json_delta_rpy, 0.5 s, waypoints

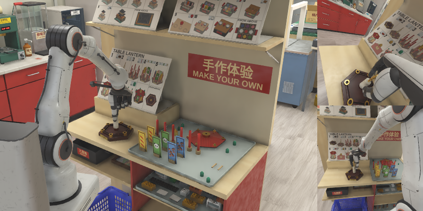R 660 -6 107, -3 5 -100, 98 21 -1, 23, tips 22 35 176, 22 97 178, 9 61 105, -14 57 94, -30 56 84. Base. Camera -814 -572 831, 90 21 -39, 22 -97 0

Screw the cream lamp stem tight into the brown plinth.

{"arm": {"position": {"x": 2.6, "y": 2.0, "z": 1.6}, "rotation": {"roll": 0.9, "pitch": -0.6, "yaw": 38.9}, "thumb": {"thumb_x": -0.1, "thumb_y": -0.3, "thumb_z": 0.0}, "index": {"index_x": -0.2, "index_y": -0.6, "index_z": -0.1}, "middle": {"middle_x": -0.1, "middle_y": 0.2, "middle_z": 0.3}, "ring": {"ring_x": -0.1, "ring_y": -0.1, "ring_z": -0.2}, "little": {"little_x": 0.4, "little_y": 0.1, "little_z": 0.2}}, "base": {"forward": -0.5, "left": -0.2, "turn_left": 0.0}}
